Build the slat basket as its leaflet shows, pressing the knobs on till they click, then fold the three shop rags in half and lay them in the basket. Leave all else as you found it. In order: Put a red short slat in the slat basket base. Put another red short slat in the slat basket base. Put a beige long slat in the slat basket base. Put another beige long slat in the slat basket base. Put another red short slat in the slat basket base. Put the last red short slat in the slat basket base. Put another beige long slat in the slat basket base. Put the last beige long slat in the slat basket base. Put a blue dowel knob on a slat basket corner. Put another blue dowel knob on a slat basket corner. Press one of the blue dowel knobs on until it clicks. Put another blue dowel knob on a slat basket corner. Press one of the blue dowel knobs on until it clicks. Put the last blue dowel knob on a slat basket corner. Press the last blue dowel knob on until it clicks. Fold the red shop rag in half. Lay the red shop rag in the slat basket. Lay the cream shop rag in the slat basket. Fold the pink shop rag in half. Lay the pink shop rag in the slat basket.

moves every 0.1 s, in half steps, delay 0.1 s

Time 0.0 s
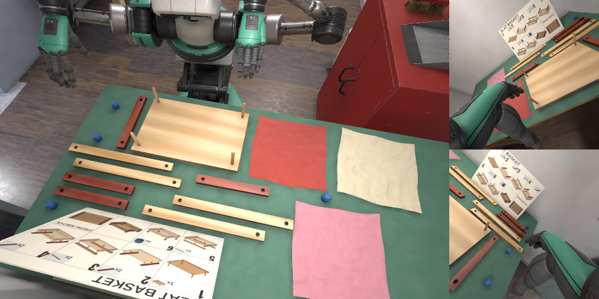C562 R402620381500600499490499400096t515488623i521606624m504606625r487607622l472604602e358624455 L521627398499600500510500599096t515512623i521394624m504394625r487393622l472396602e596623436

hold
R502500501
R506502500501498498500
R513506500502494494500
R521512500503492490500
R532518499504488487500
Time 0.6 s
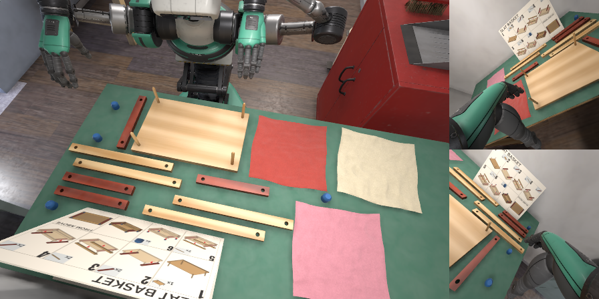C562 R403621381502600500492500400096t515488623i521606624m504606625r487607622l472604602e358624455 L521627398499600500510500599096t515512623i521394624m504394625r487393622l472396602e596623436

R542520500507484483500
R551524503508482480500e498506499
R561526506510480476500e498506501
R570526511511480470500e496512499
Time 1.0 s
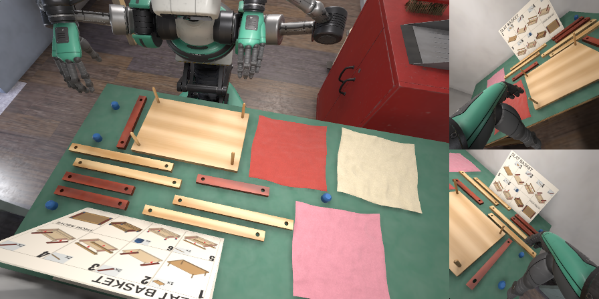C562 R412625381513599506503505400096t515488623i521606624m504606625r487607622l472604602e358626454 L521627398499600500510500599096t515512623i521394624m504394625r487393622l472396602e596623436

R575526515513478464500e497514497
R582522519515478457500e496514499
R586516526519480451500e497516497
R587508531522482448500e497516497
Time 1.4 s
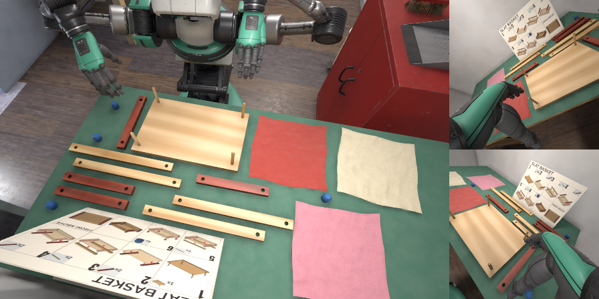C562 R428630385534592518521512403096t515488623i521606624m504606625r487607622l472604602e358628453 L521627398499600500510500599096t515512623i521394624m504394625r487393622l472396602e596624436

R586500533526484443500e497518497
R584488532529486438500e495524496
R579478528535492433500e497522497
R570466524540498431500e496522499
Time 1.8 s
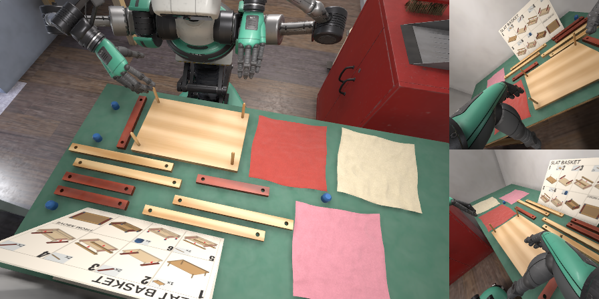C562 R448630392562568539539517409096t515488623i521606624m504606625r487607622l472604602e357632452 L521627398499600500510500599096t515512623i521394624m504394625r487393622l472396602e596624436

R559456514547504429500e493524502
R544452499554510427500e496526499
R530452478560516428500e496526501
R513458458565522430500e496528501
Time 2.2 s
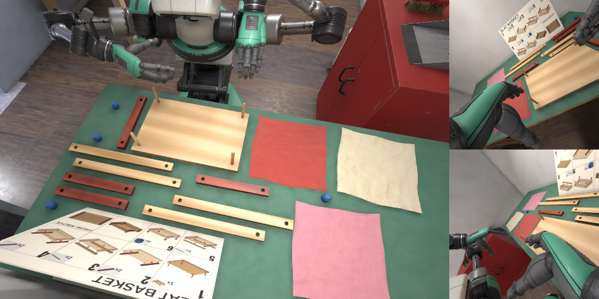C562 R461619396584515552548524416096t515488623i521606624m504606625r487607622l472604602e356636452 L521627398499600500510500599096t515512623i521394624m504394625r487393622l472396602e596624436

R498466437575528433500e495526503
R485482412585536434500e498520499
R480488395592544440500
R476490394589546450500
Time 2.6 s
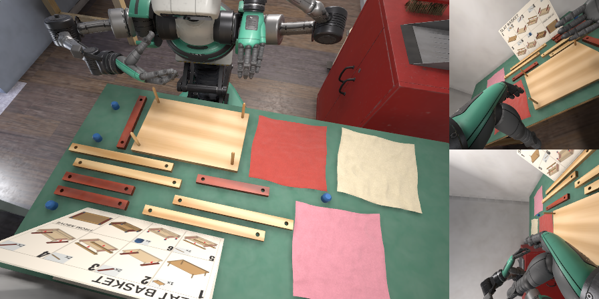C562 R462609382583451526549543425096t515488623i521606624m504606625r487607622l472604602e356641452 L521627398499600500510500599096t515512623i521394624m504394625r487393622l472396602e596623436

R473480404583544454500
R467470417575544452500
R461468429568546450500e509468484
R454474444563546446500e514462483
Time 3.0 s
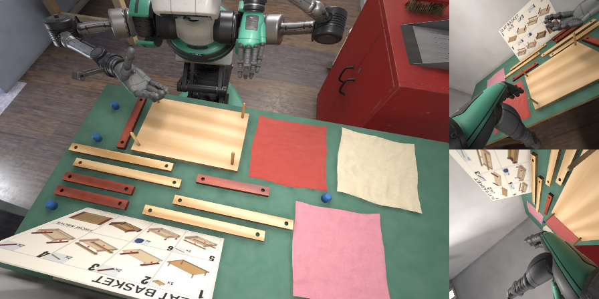C562 R455604359559428465548567444096t515488623i521606624m504606625r487607622l472604602e357639449 L521627398499600500510500599096t515512623i521394624m504394625r487393622l472396602e596623436

R446476456557548442500e514460483
R442480472552550439500e517460486
R438488485547552437500e516458488
R428498490546554432500e519462487
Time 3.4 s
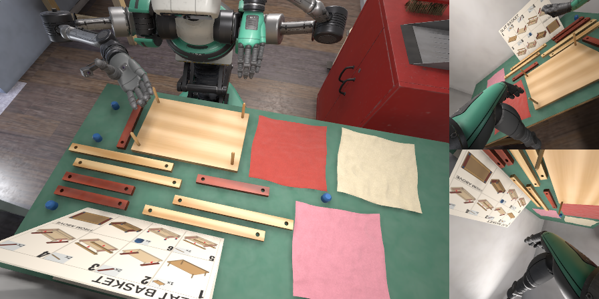C562 R443601348512438422559567456096t515488623i521606624m504606625r487607622l472604602e360631446 L521627398499600500510500599096t515512623i521394624m504394625r487393622l472396602e596623436

R411516490552558426500e519466487
R404542492561558423500 L499498502
R410562502567556424500
R427576513570548429500
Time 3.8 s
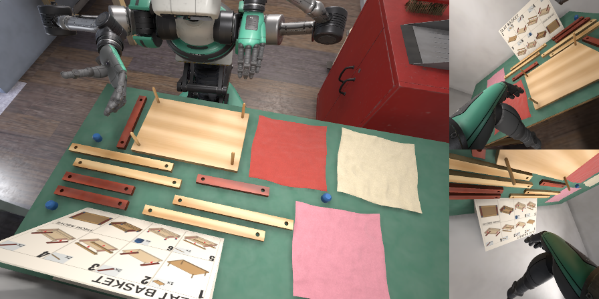C562 R424607345457480412572551453096t515488623i521606624m504606625r487607622l472604602e363625443 L521627398499600500510500599096t515512623i521394624m504394625r487393622l472396602e596623436

R451576525568540435500
R473570534564530442500
R490560539560520449500
R505550539555510456500
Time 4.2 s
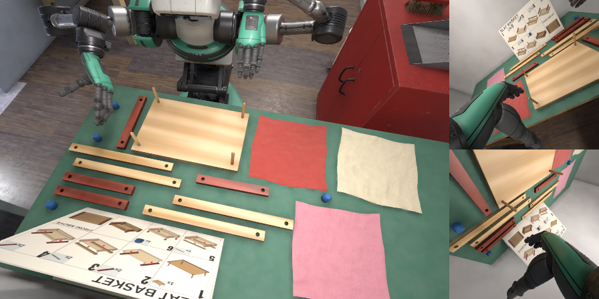C562 R412625350440545434580538454096t515488623i521606624m504606625r487607622l472604602e365625441 L521627398499600500510500599096t515512623i521394624m504394625r487393622l472396602e596623436

R514540538552504460500
R520528537547498462500
R520520537543496463500
R520510537538494466500e501506496
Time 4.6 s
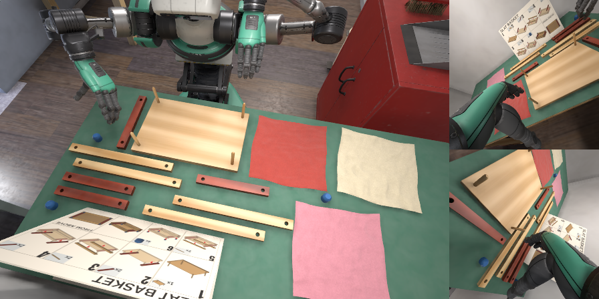C562 R415635359457581461589530464096t515488623i521606624m504606625r487607622l472604602e365627439 L521627398499600500510500599096t515512623i521394624m504394625r487393622l472396602e596623436

R519504535535492469500e501504496
R516496530530492471500e501506496
R515492527527494473500e501506496
R513492525522494475500
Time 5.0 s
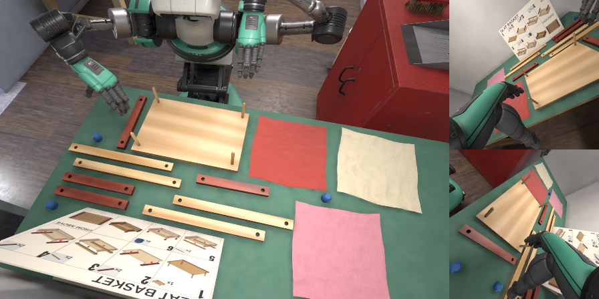C562 R419637366479596482596516475096t515488623i521606624m504606625r487607622l472604602e366628438 L521627398499600500510500599096t515512623i521394624m504394625r487393622l472396602e596623436

R510490522519494481500
R507490517515494484500
R506490514512494487500
R505492510509496490500
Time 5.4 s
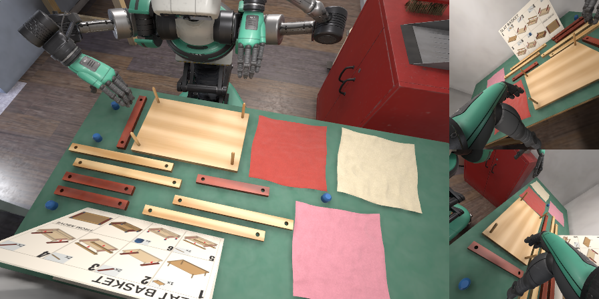C562 R422635372494600495598505481096t515488623i521606624m504606625r487607622l472604602e366630437 L521627398499600500510500599096t515512623i521394624m504394625r487393622l472396602e596623436

R502494507506498494500
hold
R499498502501500498500
hold
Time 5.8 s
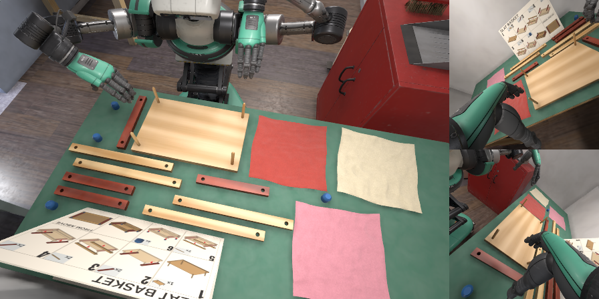C562 R423634373500600500599500484096t515488623i521606624m504606625r487607622l472604602e366630436 L521627398499600500510500599096t515512623i521394624m504394625r487393622l472396602e596623436

hold
R500502500t500502501i500498501m500498500r500498500l500499501
R500506500t500507502i500497501r500494500l500496502
R502510501t500525504i500488503m500493501r500495500
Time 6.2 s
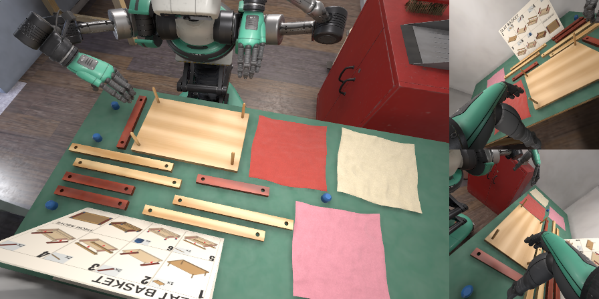C562 R423635373500600500599500484096t515489623i521605625m504605625r488605622l472604603e366630436 L521627398499600500510500599096t515512623i521394624m504394625r487393622l472396602e596623436

R502514501t500502501i500497501m500496500l500499501
R502520501t500499499i500497500m500496500r500497500
R500524500t500495498i500499499m500496500r500495500l500498501
R500526500t500500499i500498499m500496500r500495500
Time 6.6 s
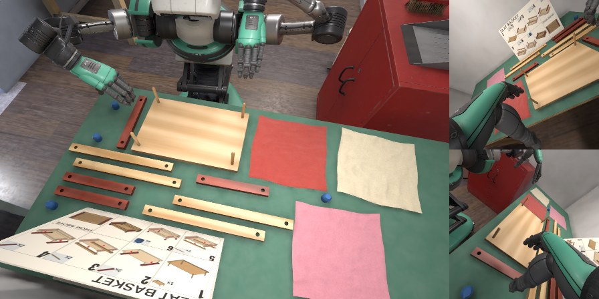C562 R423638373500600500599500484087t515497625i521598626m504600626r488600622l472601604e365632437 L521627398499600500510500599096t515512623i521394624m504394625r487393622l472396602e596623436

R501526502t500503500i500498500m500496500r500495500l500497502
R501526502t500503500i500496500m500496500r500496500l500495503e494504506
R502526501t500504500m500496500r500495500l501493503
R502526501m500495500r500496500l501496502
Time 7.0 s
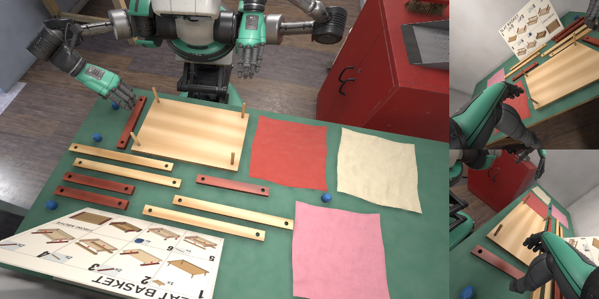C562 R423644373500600500599500484079t515500625i521594626m504595626r488594622l472596607e364634438 L521627398499600500510500599096t515512623i521394624m504394625r487393622l472396602e596623436

R502526501t500503500i500497500m500496500r500495500l500498501
R502526501t500503500i500497500m500495500r500496500l500496501
R502526501t500503500i500497500m500495500r500495500l500495501
R500526500t500503500i500497500m500495500r500496500l500496501
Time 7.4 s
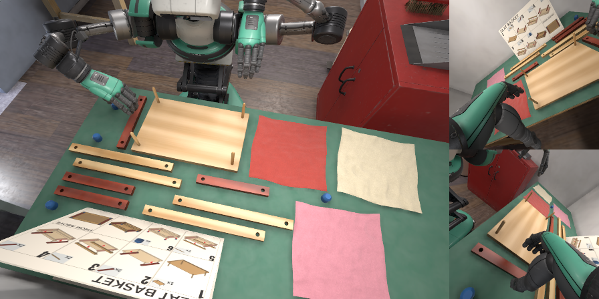C562 R424650373500600500599500484071t515504625i521590626m504589626r488588622l472590609e362636439 L521627398499600500510500599096t515512623i521394624m504394625r487393622l472396602e596623436

R500526500t500506500i500494500m500495500r500495500l500494500
R502526501t500503500i500497500m500495500r500496500
R502526501t500505500i500495500m500495500r500495500l500495500
R502526501m500495500r500496500l500497500
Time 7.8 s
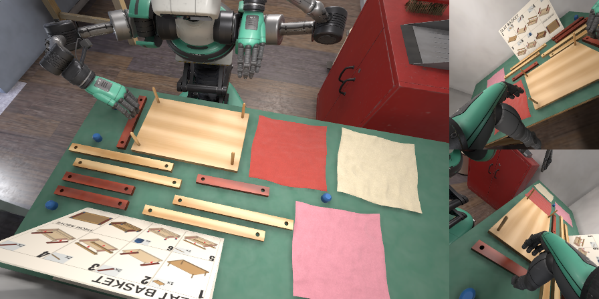C562 R424655373500600500599500483061t515508625i521585626m504583626r488582622l473583609e361638440 L521627398499600500510500599096t515512623i521394624m504394625r487393622l472396602e596623436

R502526501t500506500i500496500m500495500r500495500l500496500
R502524501t500503500i500496500m500496500
R501524502t500504500i500496500
R502522501t500501500i500498500e496502507
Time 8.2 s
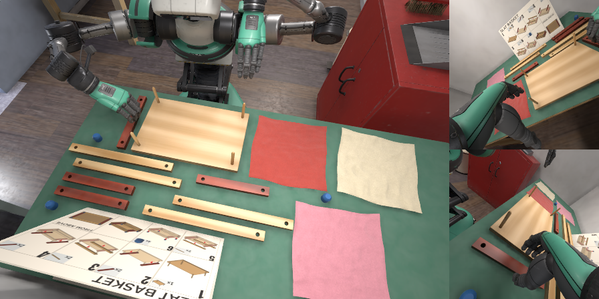C562 R424661373500600500599500483050t515513625i521580626m504577626r488577622l472579609e361640441 L521627398499600500510500599096t515512623i521394624m504394625r487393622l472396602e596623436

R500518500t501516498i500492499m500495499
R500510500t500502500i500497500m500500499
R500508500t500509498i500494499m500498499
Rt499495500i500502500m500502500
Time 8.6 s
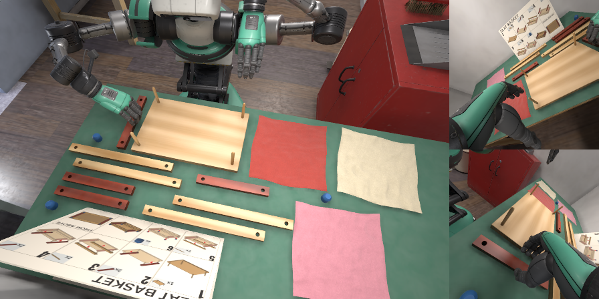C562 R424664373500600500599500483038t516521624i521575625m504575625r488577622l472579609e360641442 L521627398499600500510500599096t515512623i521394624m504394625r487393622l472396602e596624436

hold
hold
hold
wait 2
R499502502
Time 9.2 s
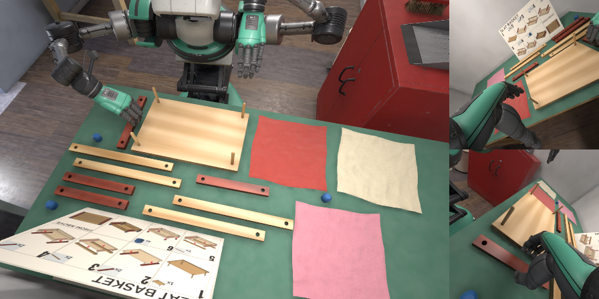C562 R424664373500600500599500483043t515518624i521576625m504576625r488577622l472579609e360641442 L521627398499600500510500599096t515512623i521394624m504394625r487393622l472396602e596624436

R499504502
R500510500
R500514500
R500520500500498500500
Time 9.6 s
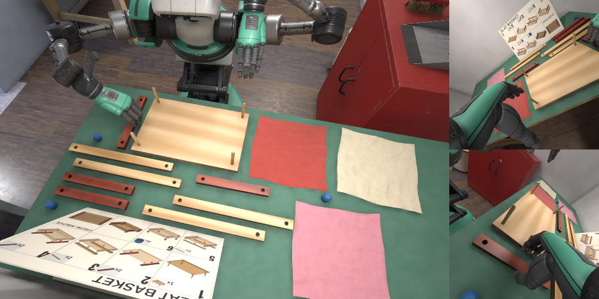C562 R424666373500600500599500483043t515518624i521576625m504576625r488577622l472579609e360642442 L521627398499600500510500599096t515512623i521394624m504394625r487393622l472396602e596624436

R500522500
R500520500
R500516500
R500512500
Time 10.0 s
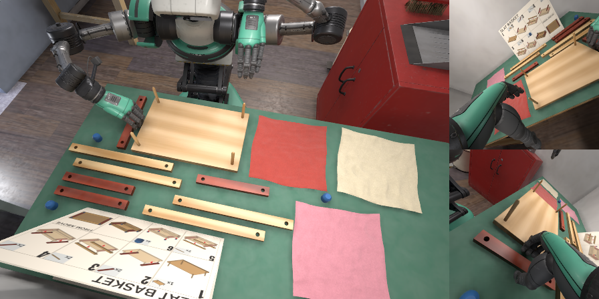C562 R424670373500600500599500484043t515518624i521576625m504576625r488577622l472579609e359643443 L521627398499600500510500599096t515512623i521394624m504394625r487393622l472396602e596624436

R500514500
Rm499502501
hold
hold
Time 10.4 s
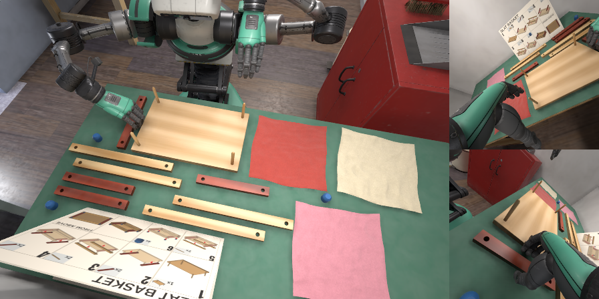C562 R425670373502600499599498484043t515518624i521576625m504575624r488577622l472579609e359644443 L521627398499600500510500599096t515512623i521394624m504394625r487393622l472396602e596624436

Rt500504500i500495500m500497501r500495500l500494500
hold
Rt500504500i500495500m500496501r500495500l500494500
Rt500504500i500495500m500496500r500495500l500495500
Ri500495500m500496500r500495500l500495500
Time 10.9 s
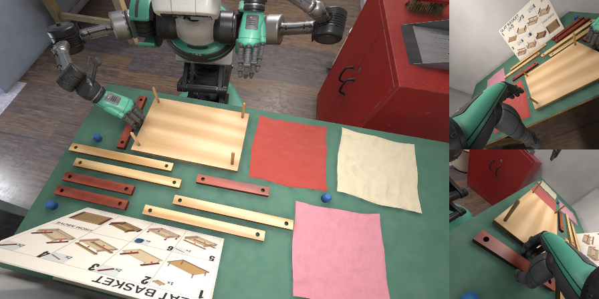C562 R425670373502600498599498484036t515521624i521571625m504574625r488572622l472573609e359644443 L521627398499600500510500599096t515512623i521394624m504394625r487393622l472396602e596624436

Rt500503500i500495500m500496500r500495500l500495500
Rt500503500i500495500m500496501r500495500l500495500
Rt500503500i501500500r500495500l500495500
Rt500499500i500501500m500496500r500495500l500495500
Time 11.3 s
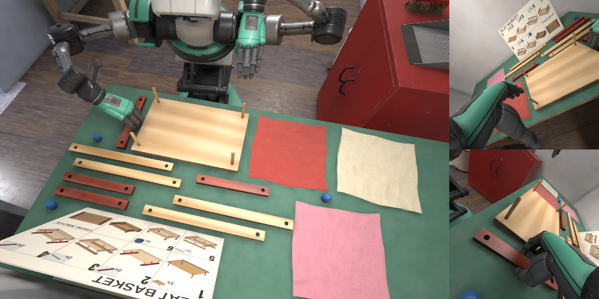C562 R424672373501600500599499484027t515524624i521566625m504568625r488566622l472567609e359644443 L521627398499600500510500599096t515512623i521394624m504394625r487393622l472396602e596624436

Rm500495500r499500500l500495500
Rm500495500r500501500l500495500
Rt500501500m500499500r500499500l500497500
Rt501513498i500494499m500498499r500498499l500501500
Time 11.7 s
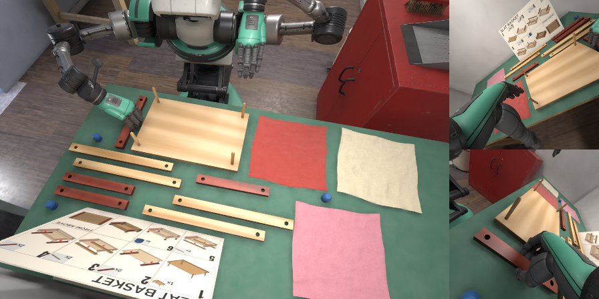C562 R424672373500600500599500484027t515523624i521567625m504563626r487564622l472561609e359644443 L521627398499600500510500599096t515512623i521394624m504394625r487393622l472396602e596624436

Rt502524494i500489497m500496498r500497499
Rt503529490i500486495m500492496r500496499
Rt502527491
Rt502527491i499484495m500489496r501496499l500499500
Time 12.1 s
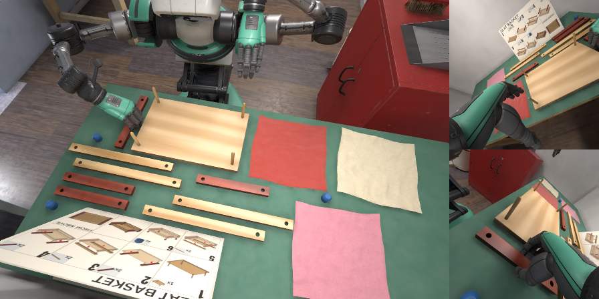C562 R424672373500600500599500484023t516527624i521565625m504564626r487563622l472561609e359644443 L521627398499600500510500599096t515512623i521394624m504394625r487393622l472396602e596624436

Rt501527491r501496499
hold
hold
hold
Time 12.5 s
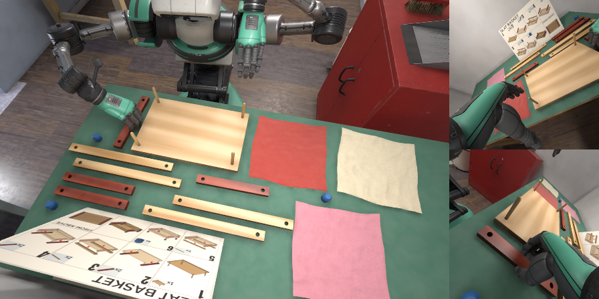C562 R424672373500600500599500484022t516527624i521564625m503563626r488562622l472560609e359644443 L521627398499600500510500599096t515512623i521394624m504394625r487393622l472396602e596624436

R500496500
R500492500
R500486500t500528490
R499480502
R502470501
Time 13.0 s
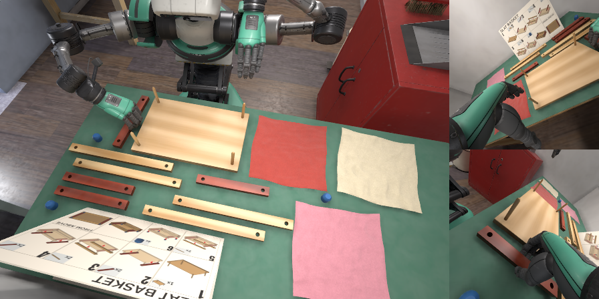C562 R424670373500600500599500484022t516527624i521564625m503563626r488562622l472560609e359643443 L521627398499600500510500599096t515512623i521394624m504394625r487393622l472396602e596624436

R502460499
R502452499500498500500e507482492
R504450499e510476488
R507444498500496500500
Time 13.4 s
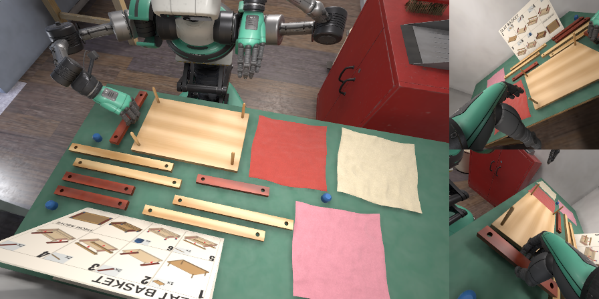C562 R425663373500600500599500485022t516527624i521564625m503563626r488562622l472560609e360641441 L521627398499600500510500599096t515512623i521394624m504394625r487393622l472396602e596623436

R509442499t499528490m501490496
R509442497501496498500
R512446495501496498500
R518456495500496500500
